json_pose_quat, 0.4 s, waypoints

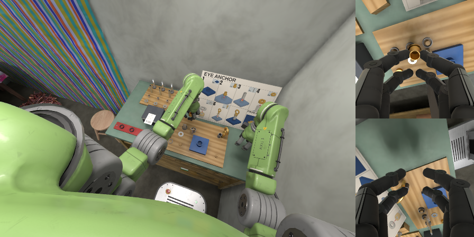R 450 -207 182, 0 1 -100, -94 34 0, 27, tips 18 -22 147, 18 22 147, -18 22 147, -18 -21 147. L 523 95 165, 1 0 -100, -31 -95 0, 13, tips 18 14 147, 18 -15 146, -18 -10 145, -18 10 145. Base. Camera 98 21 850, 48 16 -86, 32 -95 0
{"right": {"position": [0.450, -0.207, 0.182], "rotation": [0.001, -0.573, 0.820, 0.003], "gripper": 0.027, "thumb": [0.018, -0.022, 0.147], "index": [0.018, 0.022, 0.147], "middle": [-0.018, 0.022, 0.147], "ring": [-0.018, -0.021, 0.147]}, "left": {"position": [0.523, 0.095, 0.165], "rotation": [0.000, 0.988, -0.155, 0.006], "gripper": 0.013, "thumb": [0.018, 0.014, 0.147], "index": [0.018, -0.015, 0.146], "middle": [-0.018, -0.010, 0.145], "ring": [-0.018, 0.010, 0.145]}, "base": [0.000, 0.000, 0.000]}

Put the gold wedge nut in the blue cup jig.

{"right": {"position": [0.450, -0.207, 0.183], "rotation": [0.001, -0.572, 0.820, 0.002]}, "left": {"position": [0.454, 0.040, 0.142], "rotation": [0.002, 0.936, -0.352, 0.001], "gripper": 0.000, "thumb": [0.018, 0.011, 0.145], "index": [0.018, -0.012, 0.145], "middle": [-0.018, -0.012, 0.146], "ring": [-0.018, 0.012, 0.146]}}
